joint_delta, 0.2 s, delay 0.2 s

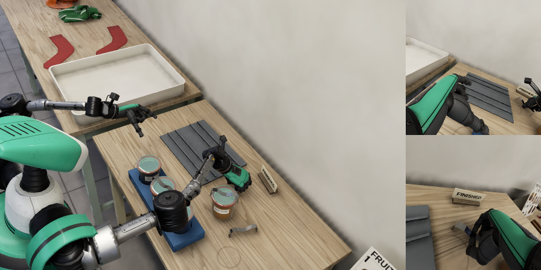R joints 106 13 -108 47 65 -71 96, 756 -169 20, 10 7 -99, 63 -78 1, 4, tips 17 32 106, 18 58 108, 7 44 74, -10 40 66, -21 39 60. L joints 80 75 -56 131 53 -56 111, 559 170 198, 39 -67 -63, -86 -50 0, 71, tips 15 12 123, 15 -105 123, 6 -44 74, -9 -40 66, -21 -39 60. Torso joints 157. Base. Camera -8 -814 1186, 48 56 -68, 78 -62 5

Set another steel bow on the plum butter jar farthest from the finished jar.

R500501500501500500501496t501504499i501495498m500499499r500500499l500500498 L500500500500500500500499t500500500m500500500l500500500 B500500500
